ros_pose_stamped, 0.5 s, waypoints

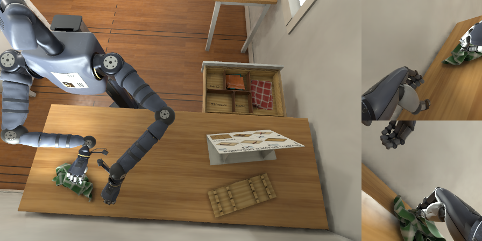R 595 -6 217, 66 -28 -69, 72 0 69, 0, tips 16 41 126, 22 52 126, 3 48 126, -12 47 122, -28 49 109. L 631 205 272, 8 -5 -100, -85 52 -9, 44, tips 15 -17 124, 21 -76 125, 4 -76 125, -13 -77 121, -27 -79 109. Base. Camera 538 539 1202, -30 0 -95, -3 100 1
right_pose: {position: {x: 0.5947, y: -0.0056, z: 0.2173}, orientation: {x: 0.686, y: 0.613, z: 0.166, w: 0.355}}
right_gripper: {position: 0.0000}
right_thumb: {thumb_x: 0.0157, thumb_y: 0.0415, thumb_z: 0.1259}
right_index: {index_x: 0.0218, index_y: 0.0519, index_z: 0.1260}
right_middle: {middle_x: 0.0033, middle_y: 0.0479, middle_z: 0.1260}
right_ring: {ring_x: -0.0123, ring_y: 0.0472, ring_z: 0.1215}
right_little: {little_x: -0.0277, little_y: 0.0493, little_z: 0.1087}
left_pose: {position: {x: 0.6308, y: 0.2047, z: 0.2715}, orientation: {x: -0.487, y: 0.872, z: -0.039, w: 0.023}}
left_gripper: {position: 0.0438}
left_thumb: {thumb_x: 0.0149, thumb_y: -0.0175, thumb_z: 0.1242}
left_index: {index_x: 0.0209, index_y: -0.0764, index_z: 0.1255}
left_middle: {middle_x: 0.0040, middle_y: -0.0762, middle_z: 0.1254}
left_ring: {ring_x: -0.0127, ring_y: -0.0766, ring_z: 0.1214}
left_little: {little_x: -0.0275, little_y: -0.0788, little_z: 0.1092}
base: {forward: 0.0000, left: 0.0000, turn_left: 0.000}

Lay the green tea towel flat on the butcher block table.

right_pose: {position: {x: 0.5843, y: -0.0413, z: 0.2518}, orientation: {x: 0.692, y: 0.637, z: 0.162, w: 0.299}}
right_thumb: {thumb_x: 0.0164, thumb_y: 0.0638, thumb_z: 0.1180}
right_index: {index_x: 0.0198, index_y: 0.0409, index_z: 0.1220}
right_middle: {middle_x: 0.0043, middle_y: 0.0419, middle_z: 0.1230}
right_ring: {ring_x: -0.0123, ring_y: 0.0471, ring_z: 0.1215}
right_little: {little_x: -0.0278, little_y: 0.0492, little_z: 0.1087}
left_pose: {position: {x: 0.6301, y: 0.2043, z: 0.2721}, orientation: {x: -0.487, y: 0.872, z: -0.039, w: 0.023}}
left_gripper: {position: 0.0441}
left_thumb: {thumb_x: 0.0150, thumb_y: -0.0172, thumb_z: 0.1242}
left_index: {index_x: 0.0209, index_y: -0.0765, index_z: 0.1255}
left_middle: {middle_x: 0.0040, middle_y: -0.0763, middle_z: 0.1254}
left_ring: {ring_x: -0.0127, ring_y: -0.0767, ring_z: 0.1213}
left_little: {little_x: -0.0275, little_y: -0.0789, little_z: 0.1092}
